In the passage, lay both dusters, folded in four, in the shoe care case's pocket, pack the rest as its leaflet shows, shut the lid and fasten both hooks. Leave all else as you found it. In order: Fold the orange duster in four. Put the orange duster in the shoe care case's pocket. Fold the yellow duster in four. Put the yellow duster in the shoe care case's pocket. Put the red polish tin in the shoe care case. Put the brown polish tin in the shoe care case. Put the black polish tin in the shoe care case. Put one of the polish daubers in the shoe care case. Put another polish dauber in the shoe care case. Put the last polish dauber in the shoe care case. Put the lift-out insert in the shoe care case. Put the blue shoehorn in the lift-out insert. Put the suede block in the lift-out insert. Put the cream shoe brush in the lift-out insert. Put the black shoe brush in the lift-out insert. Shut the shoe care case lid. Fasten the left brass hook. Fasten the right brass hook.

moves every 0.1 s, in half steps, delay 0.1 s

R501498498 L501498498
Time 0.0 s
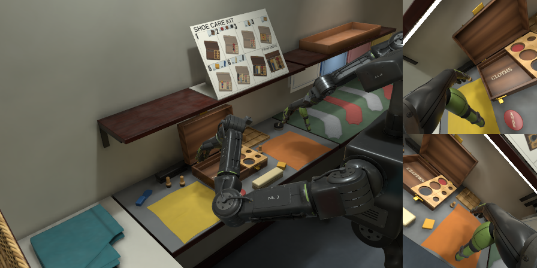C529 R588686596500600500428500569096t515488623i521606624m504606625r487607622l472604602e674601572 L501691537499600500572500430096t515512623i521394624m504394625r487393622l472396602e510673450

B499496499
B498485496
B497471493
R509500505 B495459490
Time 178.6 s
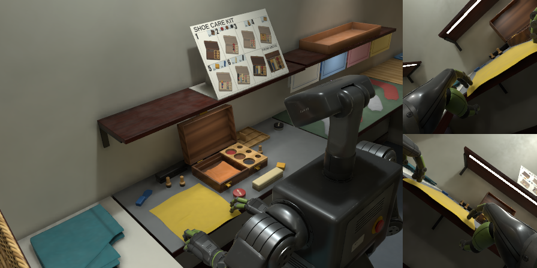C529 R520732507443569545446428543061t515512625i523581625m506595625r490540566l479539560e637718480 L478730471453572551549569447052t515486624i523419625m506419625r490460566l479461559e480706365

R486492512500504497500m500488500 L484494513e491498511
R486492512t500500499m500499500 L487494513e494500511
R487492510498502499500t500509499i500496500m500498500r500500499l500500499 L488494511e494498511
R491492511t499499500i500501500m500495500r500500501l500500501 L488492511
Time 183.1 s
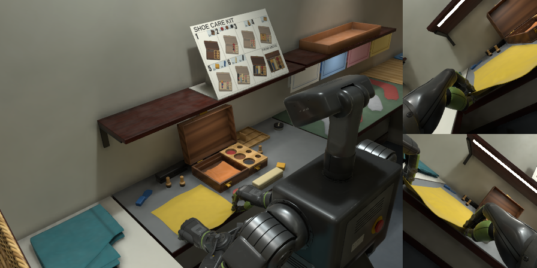C529 R518723509460586532435449556000t515539626i524549625m506549626r490541557l479541552e626718491 L476721473468586539557551435000t516462624i524451625m504454624r490458557l478458551e472701369

R505480497481498479500t501517494i498493497 L505480497481506479500r499499499
R505478497479498481500m500491495r500502499 L504480495481506479500
R505480497478498480500t502517494i498492497 L504478495480506477500
R505480494478498480500t502519493i497491497m499490495 L504478495480506477500r500499500
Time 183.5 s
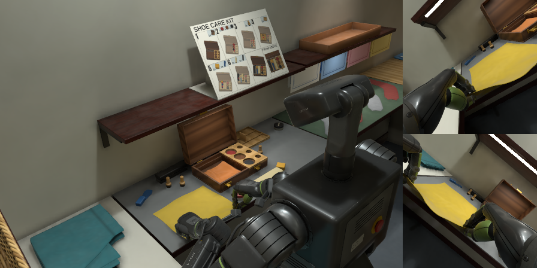C529 R519719507473595516428469562000t515540625i524550625m508549627r490542556l478542551e617718496 L477718472484595527560531426000t516462624i524451625m504454624r490457556l478458551e466696374

R505480494479498481500 L507480495481506479500
R507478495479500481500t501521492i497491496m497490494 L508480493481506479500
R510476490481500479500i497490496m497489494e448486520 L510476490481504479500
R514472486482500481500t501523491 L514472486479504481500
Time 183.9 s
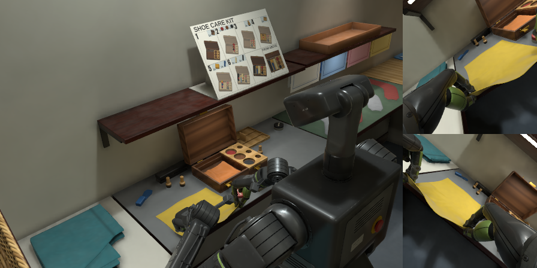C529 R521715505487599500424490565000t516540625i525550626m509549627r490543556l478542551e606716500 L478714470500599513560510421000t516462624i524451625m504454624r490457556l478458551e461692378

R517470483482500481500 L518468481481504482500
R517468478484500482500e457470537 L519466479481504482500
R517468478484502482500e483428594 L521466481481504485500e483480527
R521474483485502483500e498410606 L519470482483504486500e486480524
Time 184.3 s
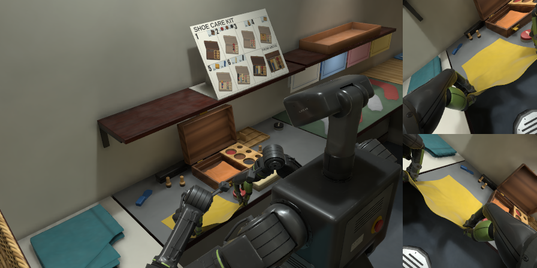C529 R524708500501599487424509564000t516540626i525550626m508549627r490543556l478542551e596711505 L482707465514599498558490419000t515462624i524451625m504454624r490457556l478458551e458688384

R519482489487502487500e499434568 L516478487486502489500e489482517
R512488492491502493500e498462534 L510486490491500493500e490484510
R507492495495502496500e498482516 L505492494
hold
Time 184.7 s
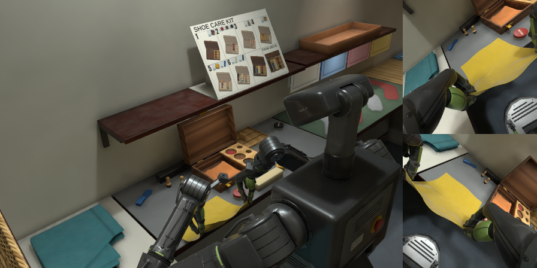C529 R527705498508597479426520565000t516540625i524550626m508549627r490543556l478542551e595697521 L485703462520597489556479420000t515462624i524451625m504454624r490457556l478458551e455684388

hold
hold
R505494497503500502500e503494505 L504494498503500502500
R509488492505500507500e507488511 L507492495506500505500
R510486490505500507500e507486513 L507490495508500506500
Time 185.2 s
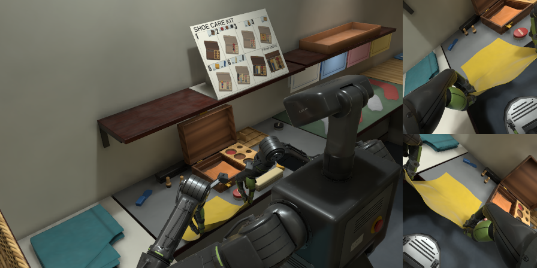C529 R527704497508598480426519565000t516540625i524550626m508549627r490543556l478542551e595696522 L485703462520597490556480420000t515462624i524451625m504454624r490457556l478458551e455684388

R508488493505498507500e506484512 L505492497506500505500
R499492502e506484512 L499496502
R491498511500500500500e504482514 L491500511
R482504526498502496500e503474518 L481502523498500499500
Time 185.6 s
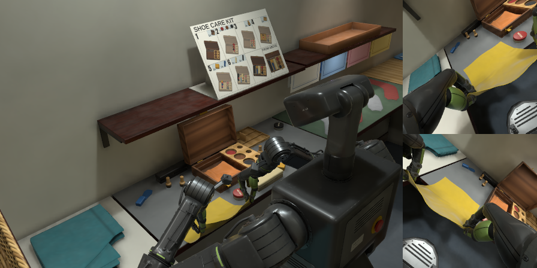C529 R528702496503598483425514565000t516540625i524550626m508549627r490543556l478542551e597693525 L485702462517598494557485419000t515462624i524451625m504454624r490457556l478458551e455684386

R473504534495500496500e503466522 L474502533495500496500
R468504541495500496500e500464523 L469502539495500496500
R466504542495500496500e494474513 L469502539495500496500
R466506539495500496500 L469504539495500496500
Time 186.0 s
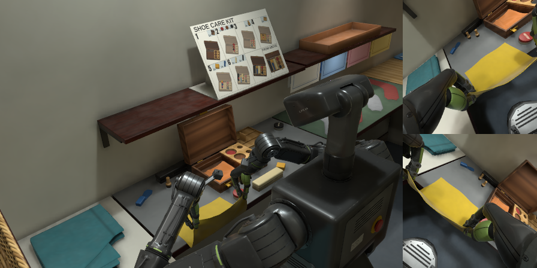C529 R522703504507598481426518565000t516540625i524550626m508549627r490543556l478542551e597686530 L480703469519598491556482419000t515462624i524451625m504454624r490457556l478458551e455684391

R467508538495500496500 L470508537495500496500
R470510537497500495500 L471512536496500499500
R471512536498500496500 L473514534496500499500
R472516532497500498500 L474514533497500498500
